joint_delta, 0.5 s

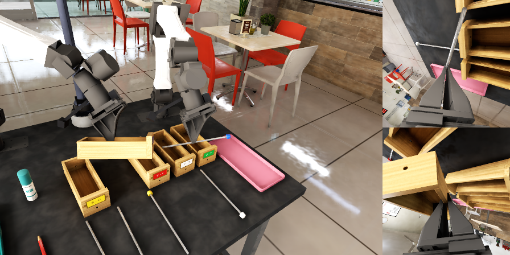R joints 60 6 106 28 109 -20, 330 23 948, 59 36 -72, -80 39 -46, 6. L joints 11 -4 111 45 108 83, 418 243 949, 49 22 -84, -86 29 -42, 3. Camera 922 -90 1402, -70 45 -56, 49 87 9

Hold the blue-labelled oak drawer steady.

R474455561455428295494 L487402596493509628497
